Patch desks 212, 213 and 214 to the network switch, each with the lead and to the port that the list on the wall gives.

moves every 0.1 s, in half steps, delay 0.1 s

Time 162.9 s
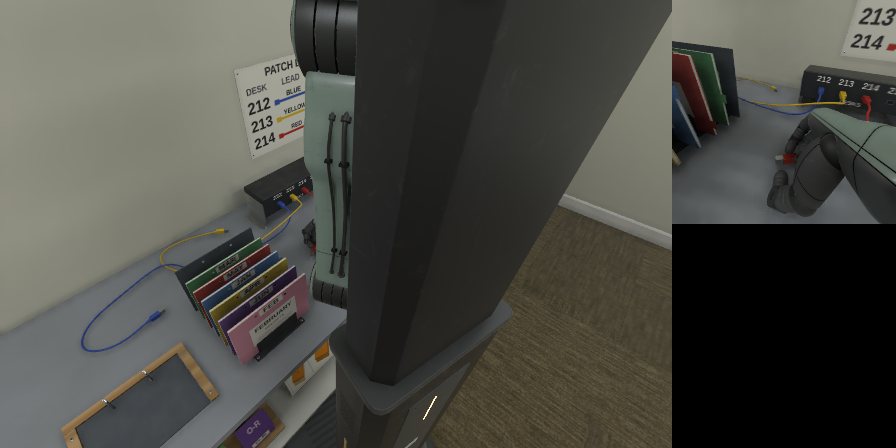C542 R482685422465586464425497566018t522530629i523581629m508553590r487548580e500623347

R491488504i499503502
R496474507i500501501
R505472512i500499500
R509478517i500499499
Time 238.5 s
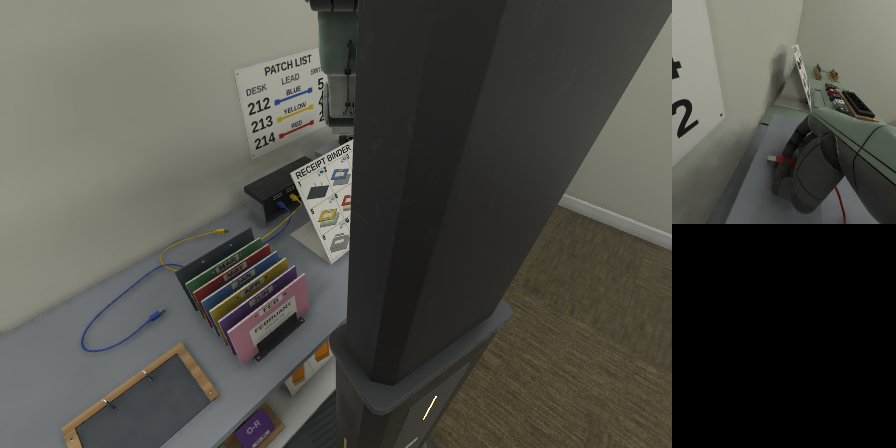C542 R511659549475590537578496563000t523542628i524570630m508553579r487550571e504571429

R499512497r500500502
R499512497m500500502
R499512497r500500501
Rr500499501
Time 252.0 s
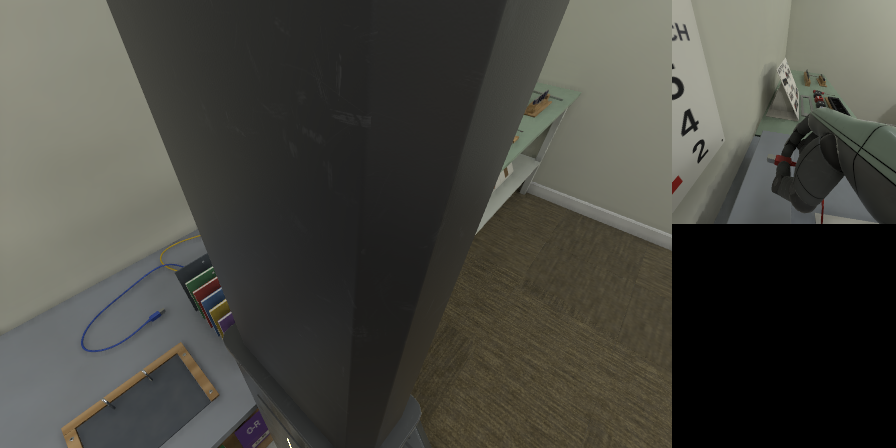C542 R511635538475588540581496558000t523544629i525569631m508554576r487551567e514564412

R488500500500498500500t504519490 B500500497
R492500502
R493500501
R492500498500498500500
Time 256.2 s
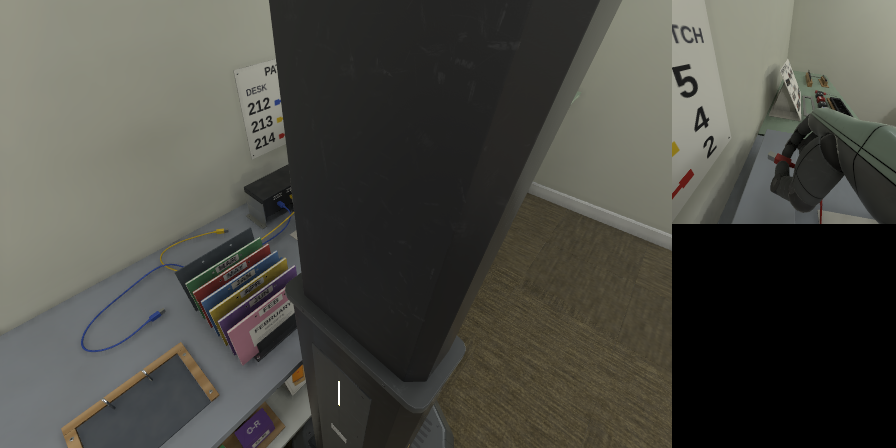C542 R507634537475588540580496559000t525543629i525569630m508554576r487551567e526582411

R476500477 B516500499
R477500476 B516500500
R477500476 B516500500
R476500477 B516500500
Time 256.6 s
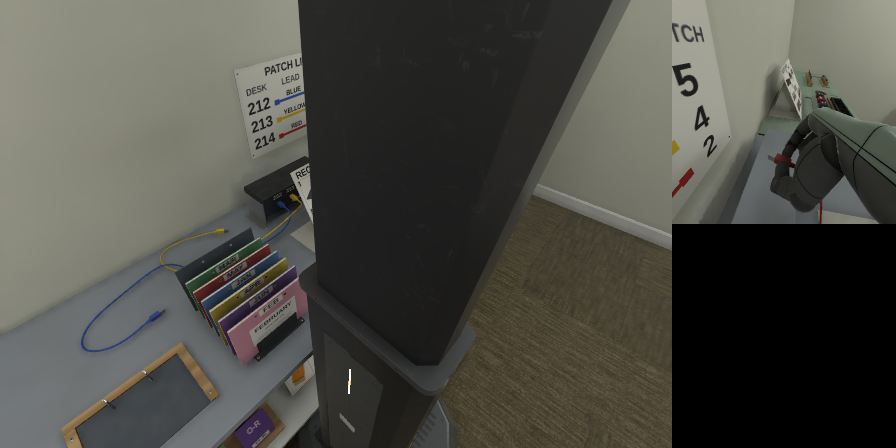C542 R507635537475588540580496560000t525543629i525569630m508554576r487551567e530585412

R475500475 B517500500
R475500475 B517500500
R476500477 B517500500
R475500475 B517500499
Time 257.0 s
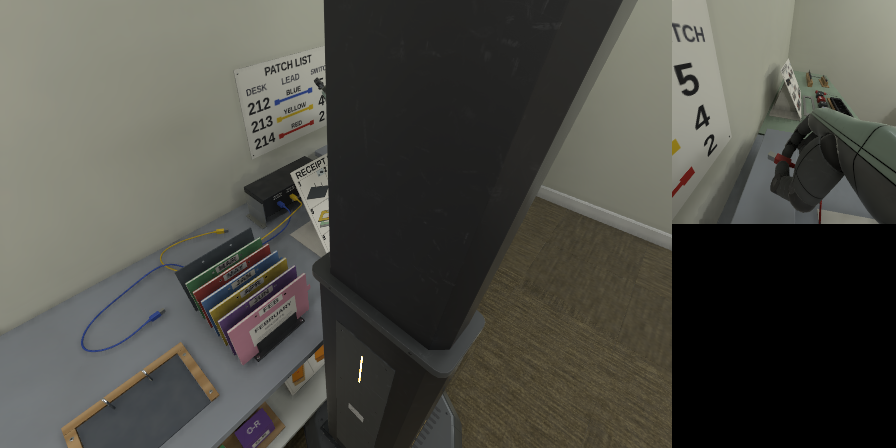C542 R507635537475588540580496559000t525543629i525569630m508554576r487551567e534587414

R478500474 B517500499
R477500476 B517500500
R473500475 B517500500
R473500475 B517500500
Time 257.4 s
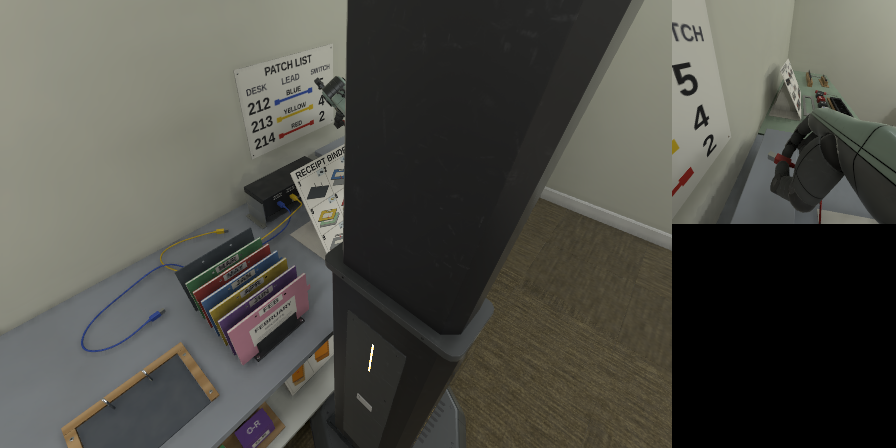C542 R507635537475588540580496559000t525543629i524569630m508554576r487551567e538588416

R475500475t500520489 B517500500
R475500475 B517500499
R473500474 B517500499
R475500475 B517500500
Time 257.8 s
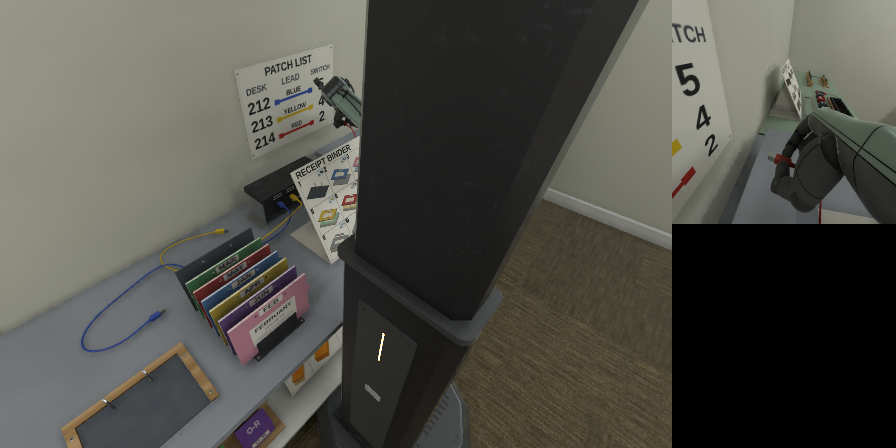C542 R507635537475588540580496559000t524543629i524569630m508554576r487551567e542590418

R477500476 B517500500
R477500476 B517500500
R475500475 B517500500
R477500476 B516500500
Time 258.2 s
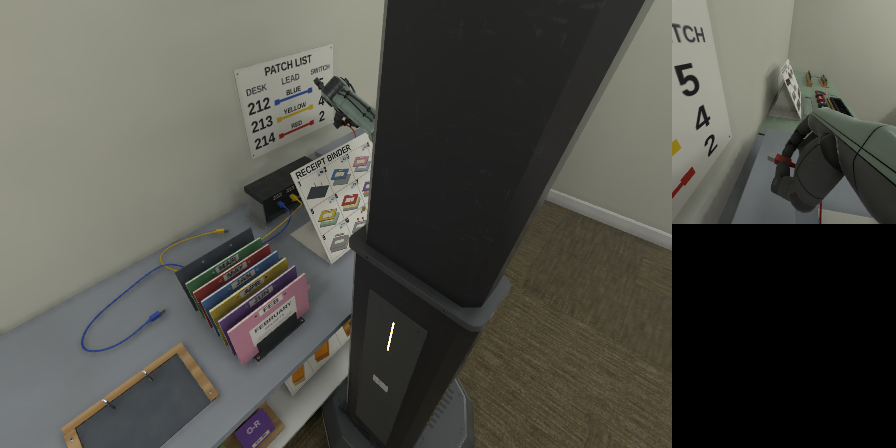C542 R507635537475588540580496559000t524543629i524569630m508554576r487551567e546591420

R476500477 B516500499
R477500476 B516500499
R479498477 B516500500
R478500478 B515500500
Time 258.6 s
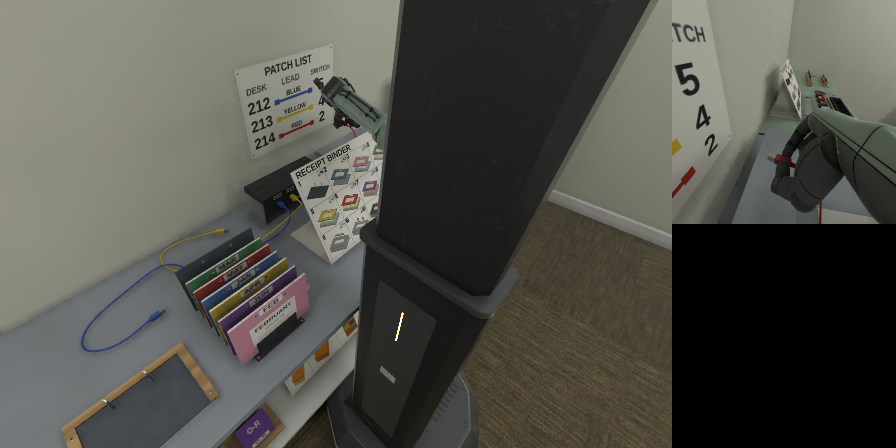C542 R507635536475588540581496559000t524543629i524569630m508554576r487551567e549591423

R478500478 B515500500
R476500477 B515500500
R478500478500498500500 B515500500
R479500479 B514500499
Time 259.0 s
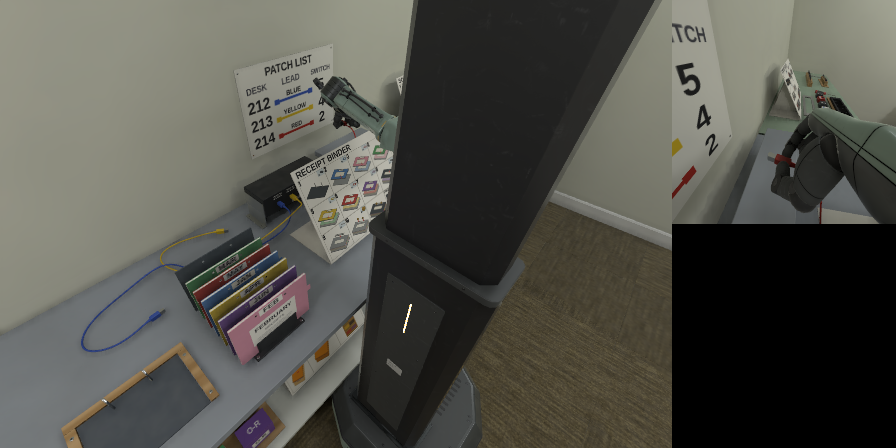C542 R506635536475588540581496559000t524543629i524569630m508554576r487551567e553592426

R483500481 B513500499
R481500480 B513500500
R479500479 B513500500
R481498480 B513500500
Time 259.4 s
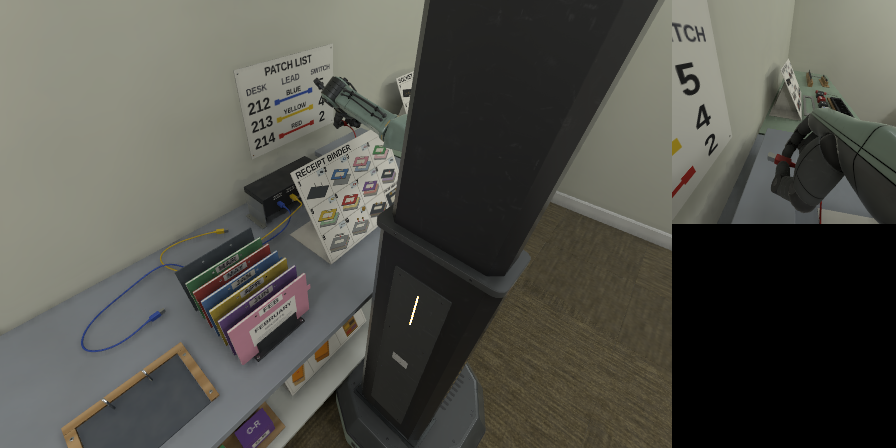C542 R506635536475588540580496560000t524543629i524569630m508554576r487551567e556592428

R483500481 B512500500
R484500484 B511500500
R484500484 B511500500
R484500484 B511500500
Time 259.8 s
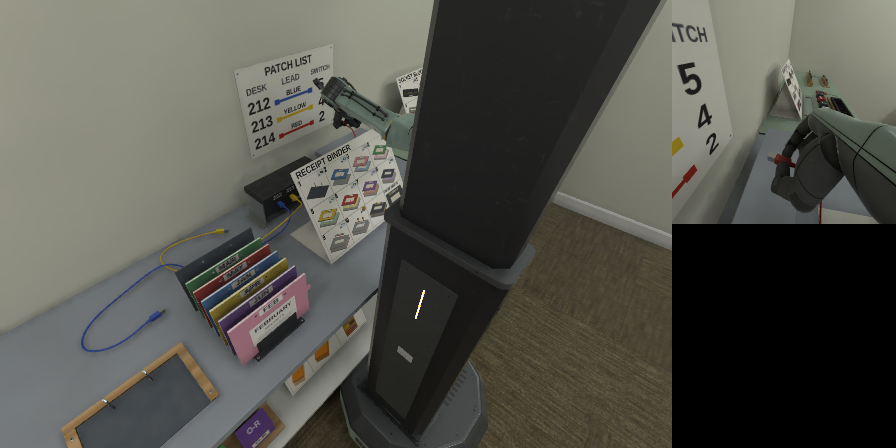C542 R506635536475588540580496560000t524543629i524569630m508554576r487551567e558592430

R485500485 B510500499
R487500486 B510500499
R487498486 B509500500
R488498489 B508500500
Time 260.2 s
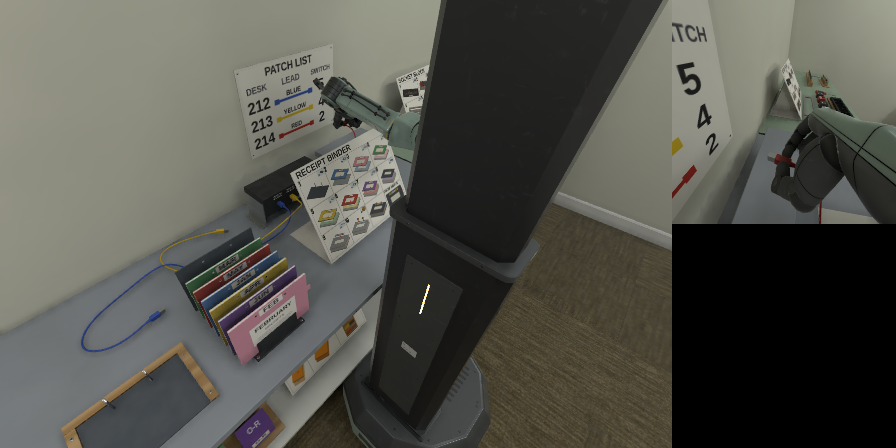C542 R506635536475588540580496559000t524543629i524569630m508554576r487551567e560592432

R488500489 B508500500
R488500489 B508500500
R490500490 B507500500
R491500491 B506500500
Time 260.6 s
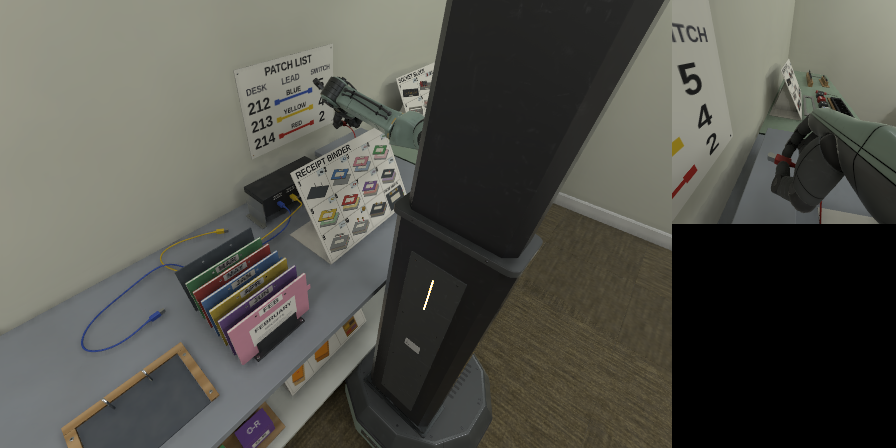C542 R506635536475588540580496560000t524543629i524569630m508554576r487551567e562592434

R491500491 B505500500
R493498492 B505500500
R495498493 B505500500
R496500495 B504500500
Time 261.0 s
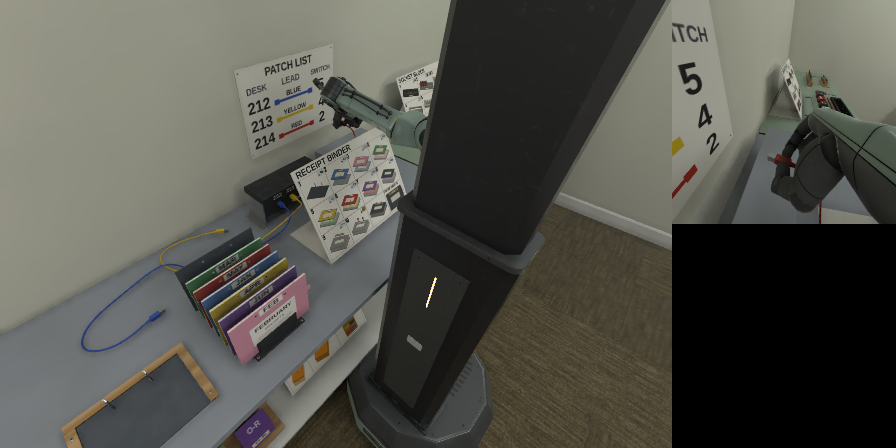C542 R506635536475588540580496559000t524543629i524569630m508554576r487551567e563592435

R496502495 B503500500
R496500495 B502500500
B502500500
R497498498
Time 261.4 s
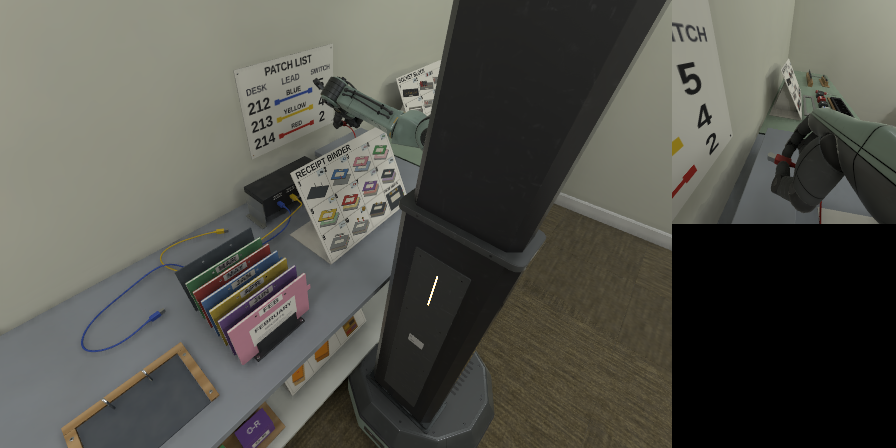C542 R506635536475588540580496560000t524543629i524569630m508554576r487551567e564592436

R498500499
hold
hold
hold
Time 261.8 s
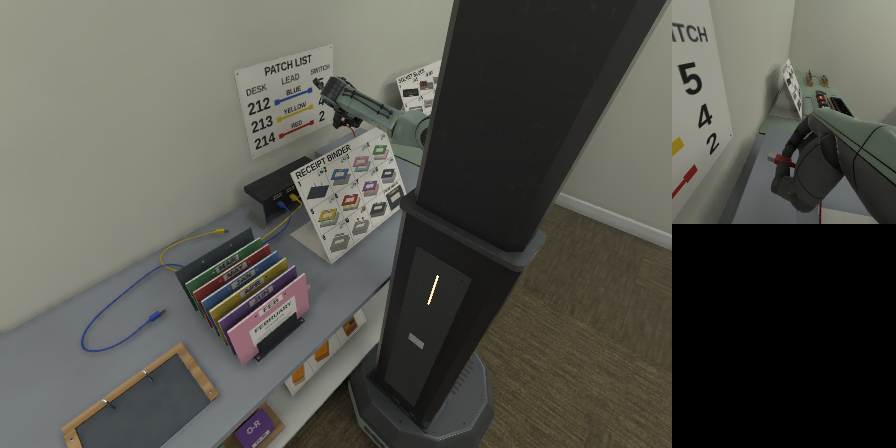C542 R506635536475588540580496560000t524543629i524569630m508554576r487551567e564592436

R508496498493498508500
R518492496484498516500
R529490493475496525500
R533486491466496532500
